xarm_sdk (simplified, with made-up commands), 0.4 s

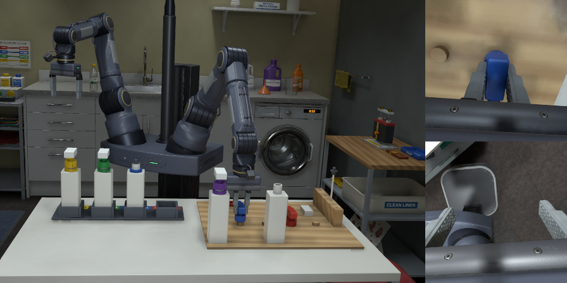R 307 -258 357, 0 0 -100, 0 -100 0, 110. L 390 511 60, 0 0 -100, 50 -87 0, 23. Base. Camera 1868 1034 635, -90 -38 -22, -40 91 5
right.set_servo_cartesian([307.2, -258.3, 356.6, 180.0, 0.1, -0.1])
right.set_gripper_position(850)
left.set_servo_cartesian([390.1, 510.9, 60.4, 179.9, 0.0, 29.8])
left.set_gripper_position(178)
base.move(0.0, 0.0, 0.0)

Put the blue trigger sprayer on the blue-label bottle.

right.set_servo_cartesian([307.2, -258.4, 356.5, 180.0, 0.1, -0.1])
left.set_servo_cartesian([402.8, 461.0, 104.6, 179.9, 0.1, 30.2])
left.set_gripper_position(0)
base.move(-0.1, 0.2, 0.0)
